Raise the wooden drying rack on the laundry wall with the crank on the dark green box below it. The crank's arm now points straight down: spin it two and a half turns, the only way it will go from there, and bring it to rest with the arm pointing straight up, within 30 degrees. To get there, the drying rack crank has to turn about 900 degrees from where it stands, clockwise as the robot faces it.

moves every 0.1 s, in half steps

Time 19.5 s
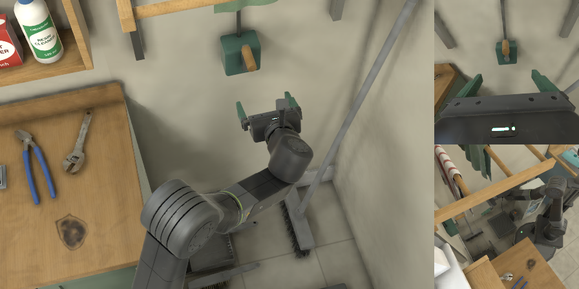C558 R517785461479535592598500522110e476717352

hold
hold
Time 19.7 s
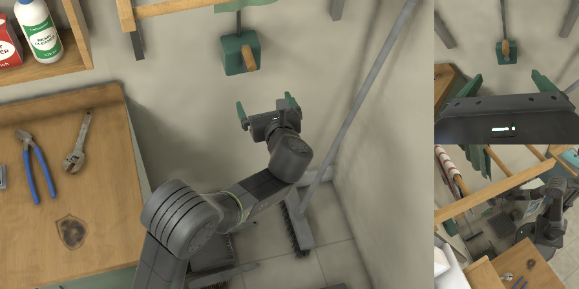C558 R517785461479535592598500522110e476717352

done
